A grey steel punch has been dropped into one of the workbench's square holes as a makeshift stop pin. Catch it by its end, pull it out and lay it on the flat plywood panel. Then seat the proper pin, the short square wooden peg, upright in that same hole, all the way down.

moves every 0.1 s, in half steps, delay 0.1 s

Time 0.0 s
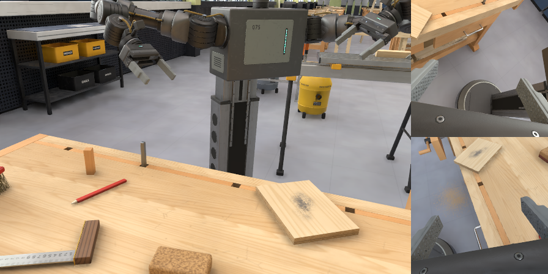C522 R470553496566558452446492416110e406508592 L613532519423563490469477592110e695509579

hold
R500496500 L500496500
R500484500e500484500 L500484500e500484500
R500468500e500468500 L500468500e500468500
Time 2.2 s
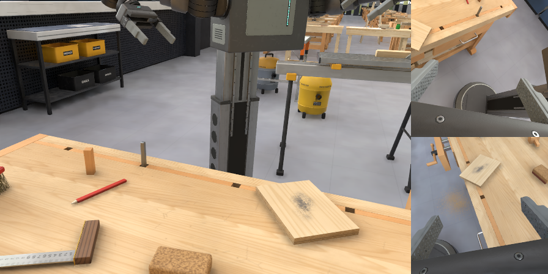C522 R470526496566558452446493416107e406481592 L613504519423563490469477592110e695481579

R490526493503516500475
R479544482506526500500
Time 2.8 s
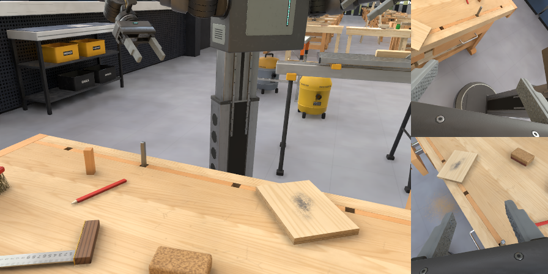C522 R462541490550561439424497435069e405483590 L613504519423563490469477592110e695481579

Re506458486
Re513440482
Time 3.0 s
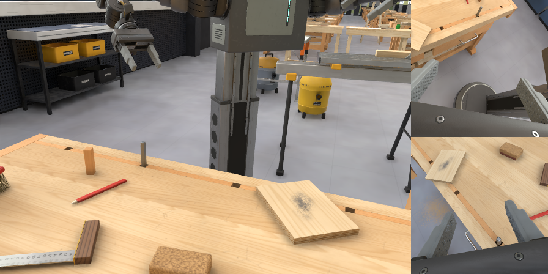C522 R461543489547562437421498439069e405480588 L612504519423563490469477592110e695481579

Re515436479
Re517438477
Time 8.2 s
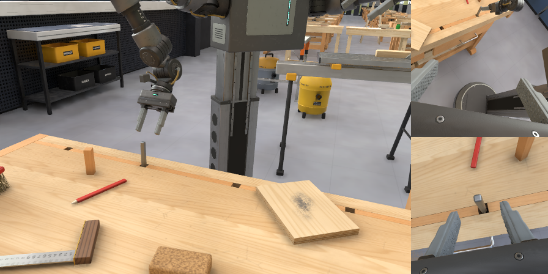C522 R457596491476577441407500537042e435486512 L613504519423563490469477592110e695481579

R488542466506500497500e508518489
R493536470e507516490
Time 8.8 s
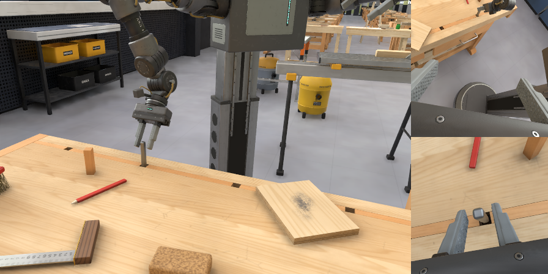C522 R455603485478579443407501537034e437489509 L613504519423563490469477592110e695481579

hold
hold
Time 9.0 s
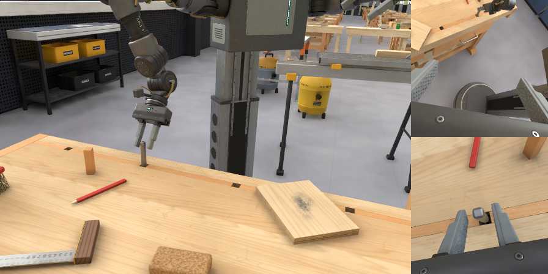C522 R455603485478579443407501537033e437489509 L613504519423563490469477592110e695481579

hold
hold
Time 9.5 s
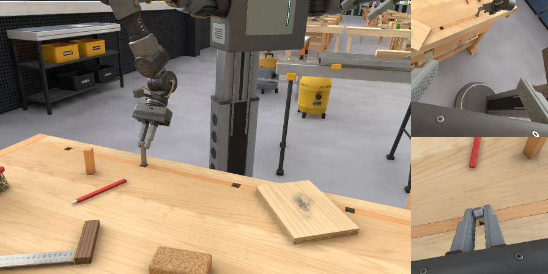C522 R455603485478579443407501537013e437489509 L613504519423563490469477592110e695481579

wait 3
R499478501
R499456501
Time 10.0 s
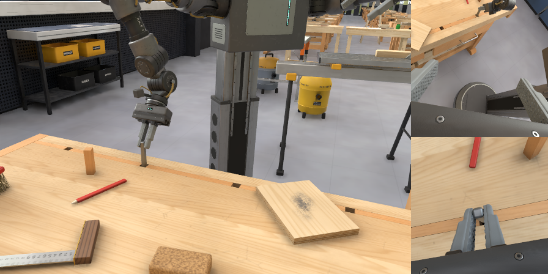C522 R455603485478579443407501537013e437488510 L613504519423563490469477592110e695481579

R500432500e502432513
R501422501e514422508
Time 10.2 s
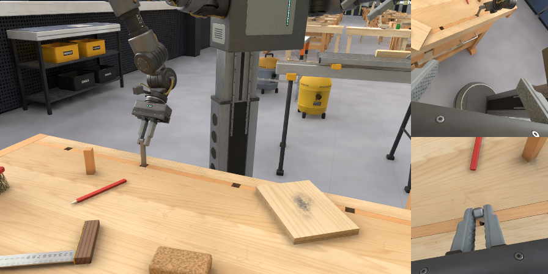C522 R455598485478579443407501537013e436482511 L612504519423563490469477592110e695481579

R500428500e523424505
R499446501e521442504
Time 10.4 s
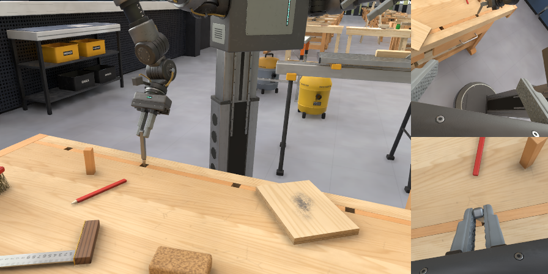C522 R456590485478579443407501537013e438474512 L612504519423563490469477592110e695481579

R497472500e513468501
R499488499e506488500
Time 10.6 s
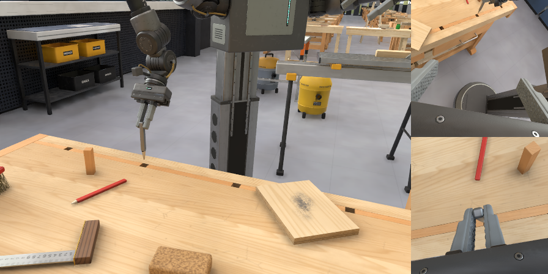C522 R455585485478579443407501537013e440470513 L613504519423563490469477592110e695481579

Re504500499
R500500500
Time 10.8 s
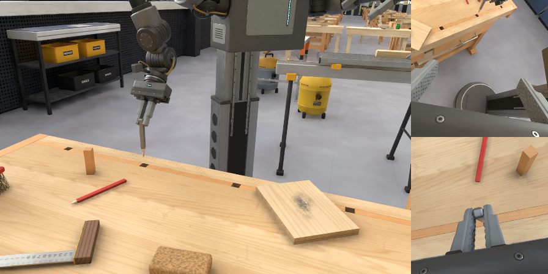C522 R455585485478579443407500537013e440470513 L613504519423563490469477592110e695481579

hold
hold
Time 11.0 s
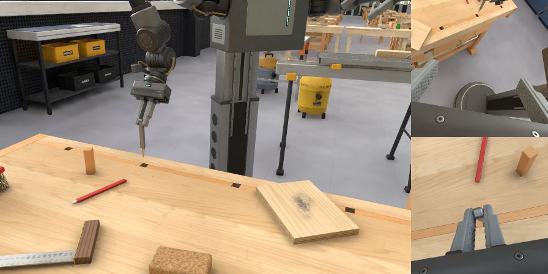C522 R455585485478579443407501537013e440470513 L612504519423563490469477592110e695481579

Re483510511
Re466518523
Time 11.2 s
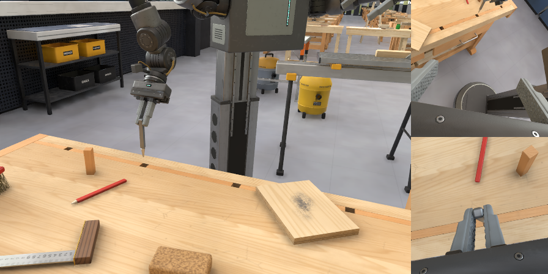C522 R455585485478579443407500537013e439470513 L613504519423563490469477592110e695481579

R499498499497502497500e462522527
R497496492494506494500e468516524
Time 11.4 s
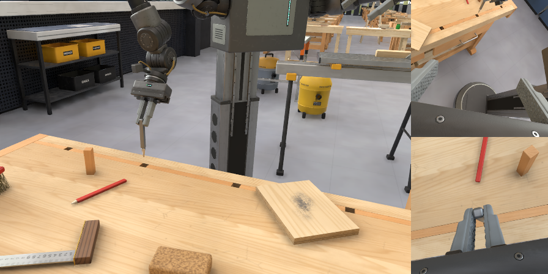C522 R455585485478579443407501537013e435472516 L613504519423563490469477592110e695481579

R497494486490512487500e472512526
R497492477486520480500e468516530
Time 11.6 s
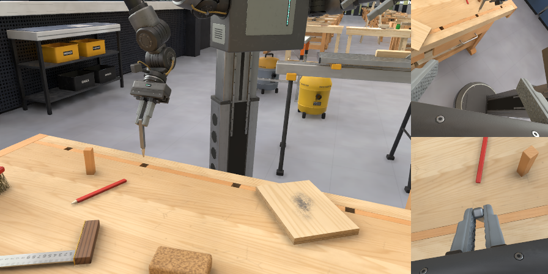C522 R455585484478578442408504540013e432473519 L612504519423563490469477592110e695481579

R493492473483524478500e466514534
R491490469481528476500e465520533
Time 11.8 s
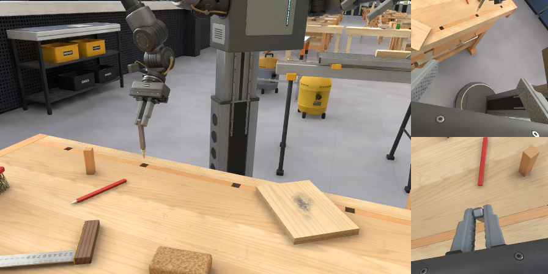C522 R455584481479577439412513546013e428475522 L613504519423563490469477592110e695481579

R491492472481528473500e469520531
R494492472481528473500e472520529
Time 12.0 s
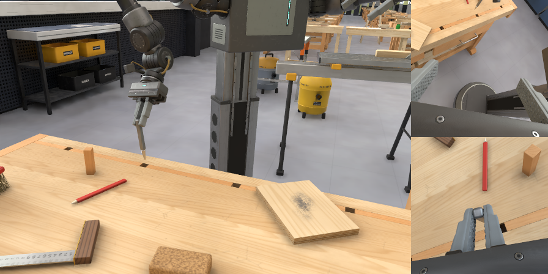C522 R454583478480575437418523553013e425477525 L613504519423563490469477592110e695481579

R496496473481526473500e476522524
R497494472481526473500
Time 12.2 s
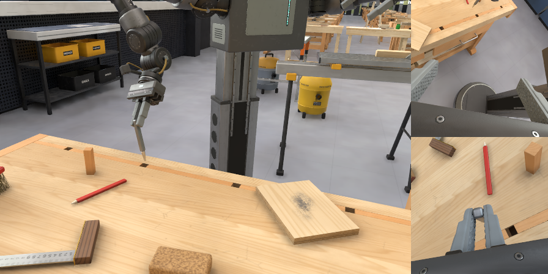C522 R453583475481573434426534559013e423479527 L612504519423563490469477592110e695481579

R498496473483526472500
R500500475483526472500
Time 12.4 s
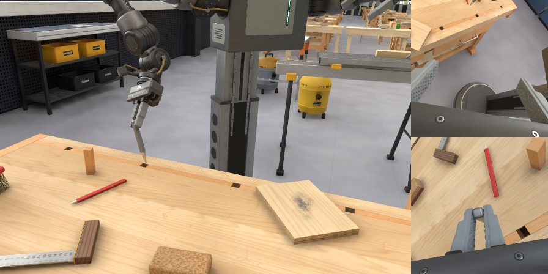C522 R453582473482570431436544562013e421481529 L613504519423563490469477592110e695481579

R501502473483528472500
R503504475484528470500
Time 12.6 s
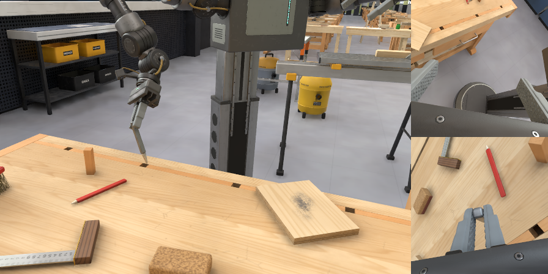C522 R453583470482568429446553565013e419485531 L613504519423563490469477592110e695481579

R507506476486526469500
R511508474486524469500
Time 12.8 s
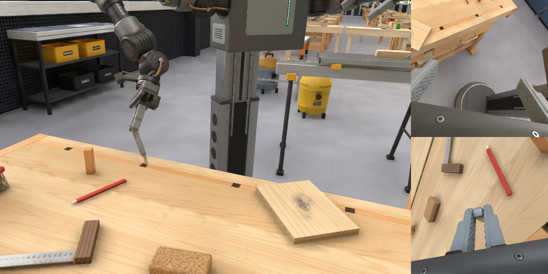C522 R453583468482567428459562567013e417490533 L613504519423563490469477592110e695481579

R515512476486526469500
R515514476486526469500
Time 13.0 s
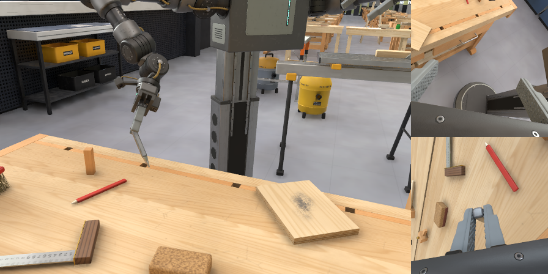C522 R454584465483565426471569567013e415497536 L613504519423563490469477592110e695481579

R520514477486526469500
R524516476488524469500
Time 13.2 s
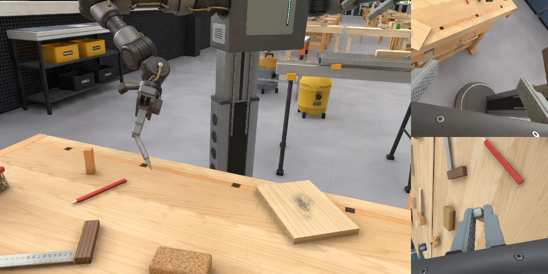C522 R455586463483564425485574566013e413508541 L613504519423563490469477592110e695481579

R531520474490524468500
R535520473488524466500
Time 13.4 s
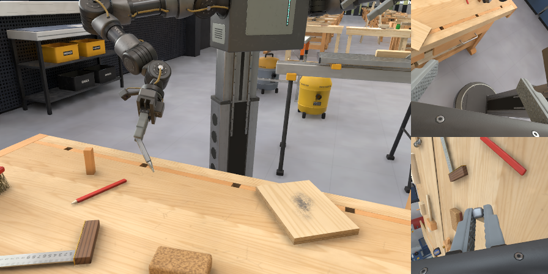C522 R458588460483563424499577564013e413520545 L612504519423563490469477592110e695481579

R541522476488524466500
R545522477490522468500
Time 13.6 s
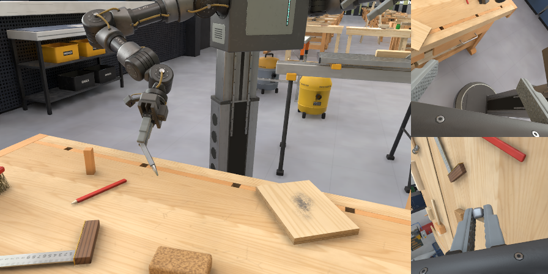C522 R461590458484562423513579560013e416530547 L613504519423563490469477592110e695481579

R552524476491522466500
R558522473493522465500
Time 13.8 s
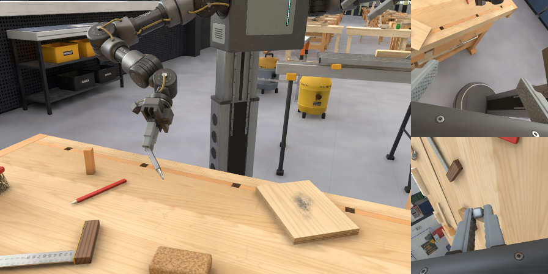C522 R466592455485561422527578556013e420540548 L613504519423563490469477592110e695481579

R565522474494522463500
R570518474494520463500
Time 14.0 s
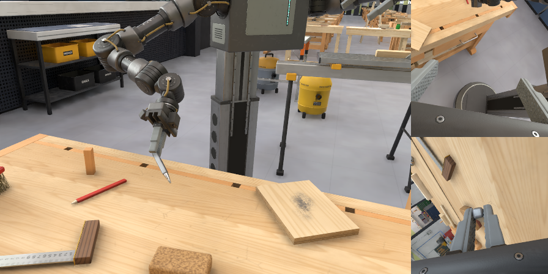C522 R472595452486561422541575552013e425549547 L613504519423563490469477592110e695481579

R579516474494520463500
R589512472495520462500
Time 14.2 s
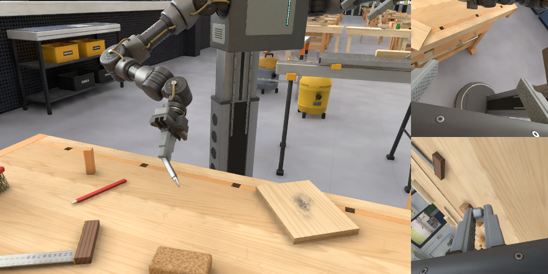C522 R479597450489562422553570548013e432557546 L613504519423563490469477592110e695481579

R596510474495518462500
R604506474497516460500
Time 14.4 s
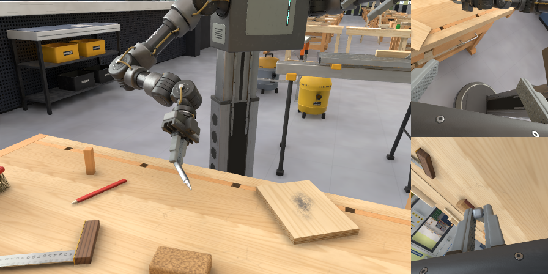C522 R488598447491562422565563543013e440564544 L613504519423563490469477592110e695481579

R612506475498516462500
R620504475498514462500
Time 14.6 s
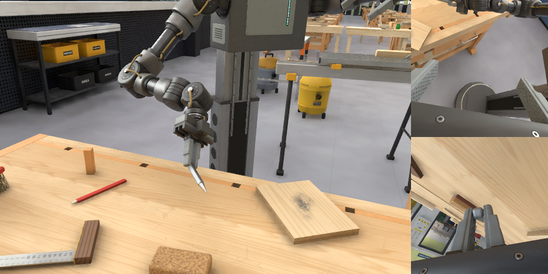C522 R498599445495563422575553538013e449570542 L613504519423563490469477592110e695481579

R623506478500512463500
R626504481501512465500
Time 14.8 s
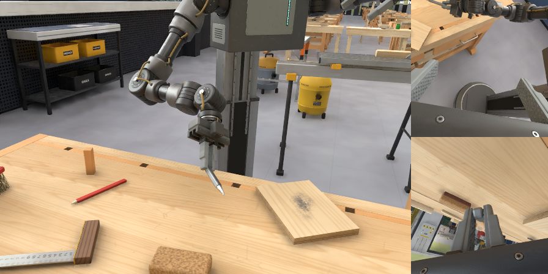C522 R510600442499563422583543534013e458574539 L613504519423563490469477592110e695481579

R626504483503510466500
R624502488503508466500
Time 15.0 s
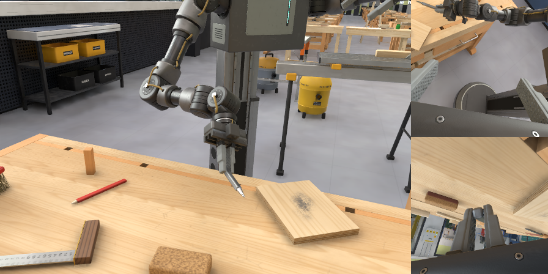C522 R523600440504563423589532531013e468577536 L613504519423563490469477592110e695481579

R626500492504506467500e590518479
R626496495503504469500
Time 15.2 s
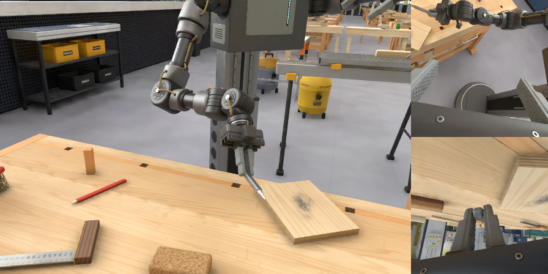C522 R535601439509564424593522529013e478579534 L613504519423563490469477592110e695481579

R620500495503504472500
R606514498503504475500
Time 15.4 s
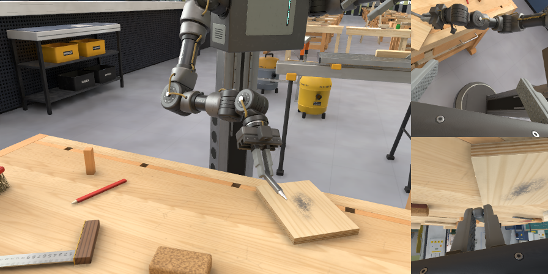C522 R547601438514564424595512528013e486580533 L613504519423563490469477592110e695481579

R581530498503502480500
R542544500
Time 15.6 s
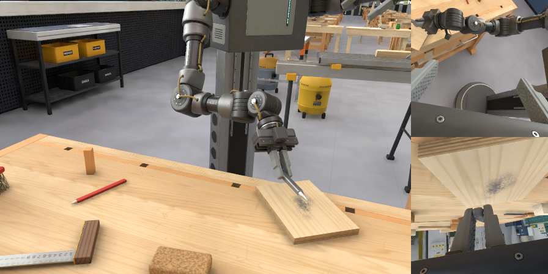C522 R558603438518563425596503526013e494580533 L613504519423563490469477592110e695481579

R513550501
R497546503
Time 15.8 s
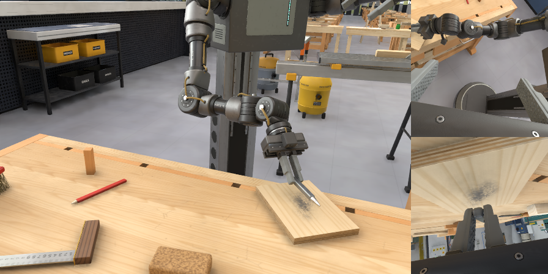C522 R562607438520563425596500526013e495581534 L613504519423563490469477592110e695481579

R496532501
R499514501
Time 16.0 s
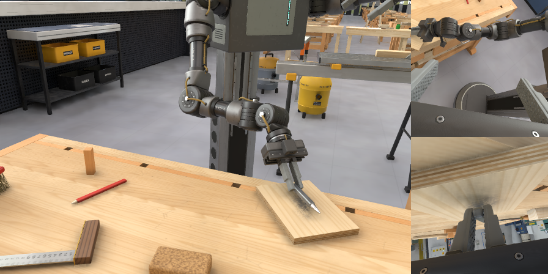C522 R561612438520563425596500527013e495581534 L613504519423563490469477592110e695481579

hold
hold
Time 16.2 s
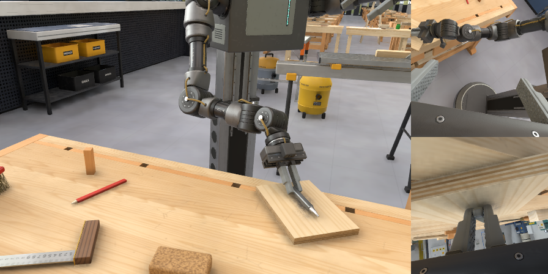C522 R561612438521562425596500527013e495581534 L613504519423563490469477592110e695481579

hold
R500506500501500501525
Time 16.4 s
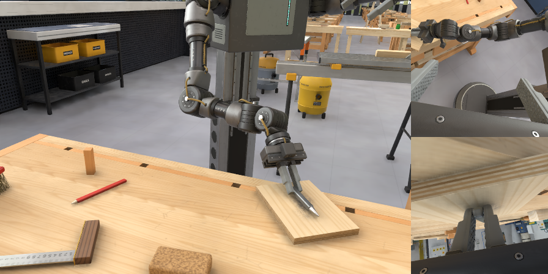C522 R561612438521563425596500527013e495581534 L613504519423563490469477592110e695481579

hold
hold
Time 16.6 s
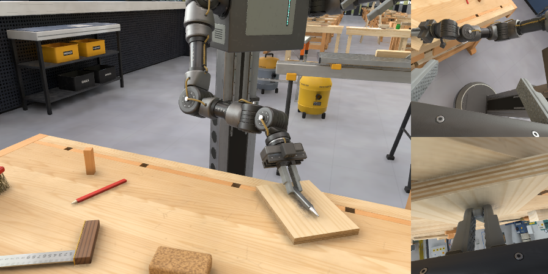C522 R561612438520563425596500526021e496581534 L612504519423563490469477592110e695481579

hold
hold
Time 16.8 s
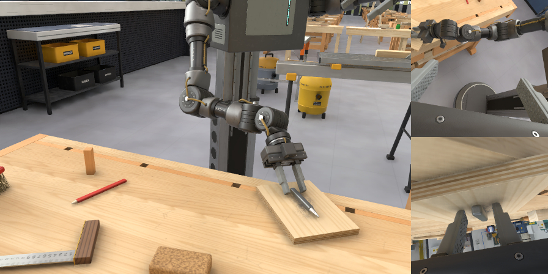C522 R562612438520562425596500526038e496581534 L613504519423563490469477592110e695481579

hold
hold
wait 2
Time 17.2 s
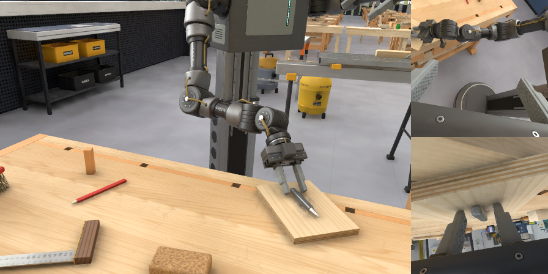C522 R562612438521562425596500527038e496581534 L613504519423563490469477592110e695481579

R497488503500494506507
R496470504500488511513
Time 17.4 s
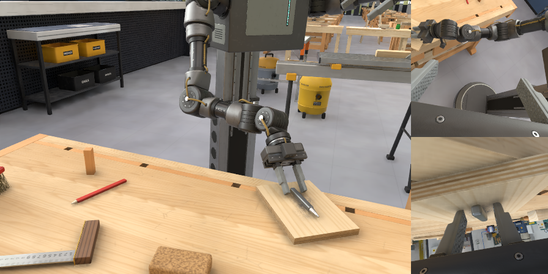C522 R562612439521563425596501528038e495581534 L613504519423563490469477592110e695481579

R489448506499480518500
R483438511499474524514
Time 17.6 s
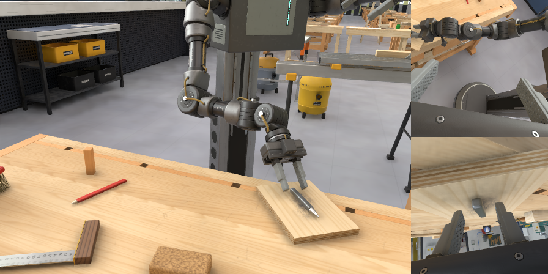C522 R561607439522564426594507533051e493580533 L613504519423563490469477592110e695481579

R470444516496470527500
R458456517496470527506
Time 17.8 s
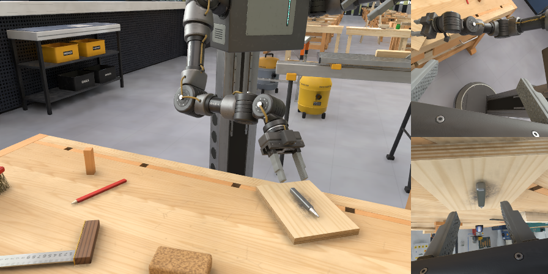C522 R558601440523565427589515543057e490580532 L613504519423563490469477592110e695481579

R445470519497468528500
R437478519497468528500
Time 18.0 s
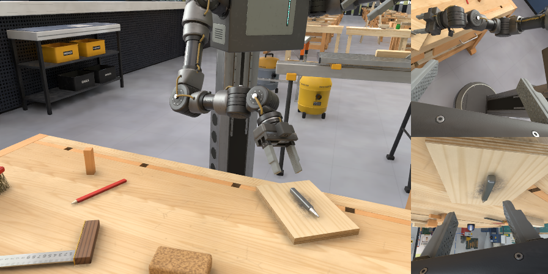C522 R553598442525566429582524551063e486580534 L613504519423563490469477592110e695481579

R429486520497468528500
R427488520496470527500e479506519
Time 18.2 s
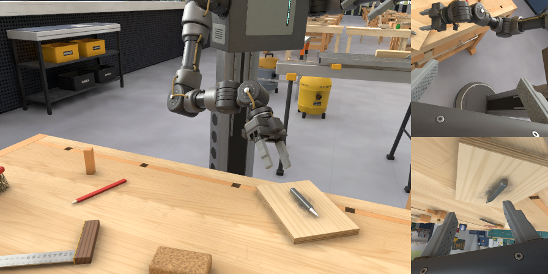C522 R546596444526568431573533560063e484581536 L613504519423563490469477592110e695481579

R425488522496470527500e482500510
R424490520497470528500e480496500
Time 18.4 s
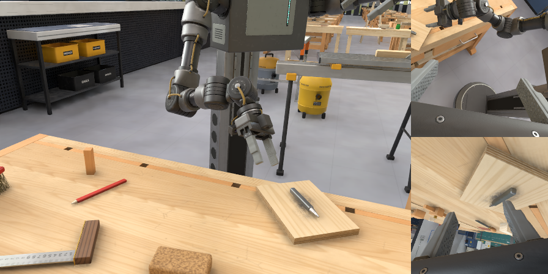C522 R539595446527569432564540566063e481581538 L613504519423563490469477592110e695481579

R424492520499468527500e474488489
R424492520499468527500e457478481
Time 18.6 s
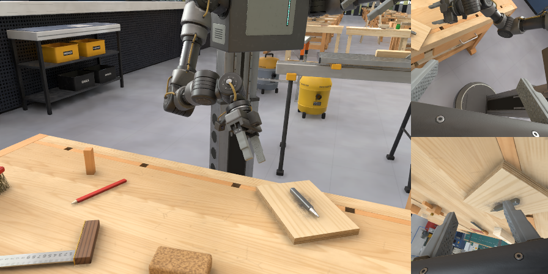C522 R532593448527570434552546571063e479581537 L613504519423563490469477592110e695481579

R422492522499470527500e425462474
R424492520497470528500e395444473
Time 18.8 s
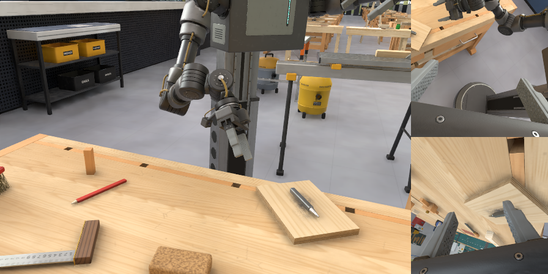C522 R524592450527572436540552576063e472578535 L613504519423563490469477592110e695481579

R422494522499470530500e380430477
R422494522500468528500e378422487
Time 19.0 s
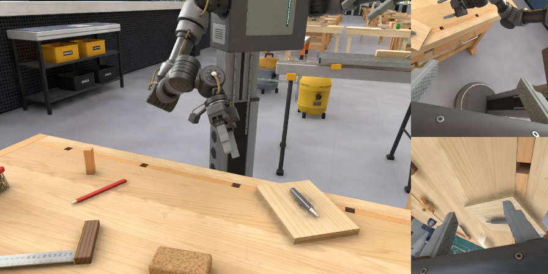C522 R517592452526574438527556578063e461571533 L613504519423563490469477592110e695481579

R422496522499468527500e383418497
R425496522499468527500e387414504
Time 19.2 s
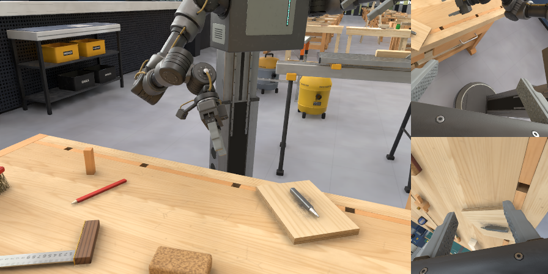C522 R509591454526576440513558580063e449563532 L613504519423563490469477592110e695481579

R425496522499468527500e400416511
R425496522497470525500e420430519
